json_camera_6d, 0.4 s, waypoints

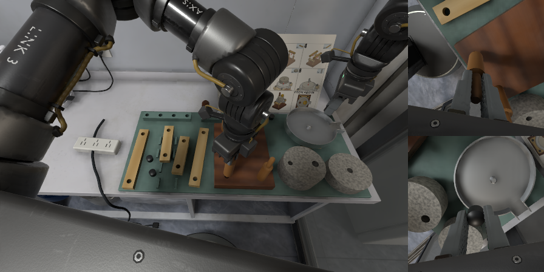R 385 -86 569, -1 57 82, 53 -69 49, 22. L 74 59 504, 0 57 82, 72 -57 39, 13. Base. Head 12 55. Camera 1378, 0 -57 -82
{"right": {"position": [0.385, -0.086, 0.569], "rotation": [-0.850, -0.436, 0.297, 0.527, -0.695, 0.489], "gripper": 0.022}, "left": {"position": [0.074, 0.059, 0.504], "rotation": [-0.692, -0.594, 0.410, 0.722, -0.570, 0.392], "gripper": 0.013}, "base": [0.000, 0.000, 0.000], "head": [0.211, 0.960]}

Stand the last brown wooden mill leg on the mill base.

{"right": {"position": [0.385, -0.086, 0.569], "rotation": [-0.850, -0.436, 0.297, 0.527, -0.695, 0.489], "gripper": 0.000}, "left": {"position": [0.073, 0.065, 0.512], "rotation": [-0.692, -0.594, 0.411, 0.722, -0.570, 0.392], "gripper": 0.000}, "base": [0.000, 0.000, 0.000], "head": [0.210, 0.960]}
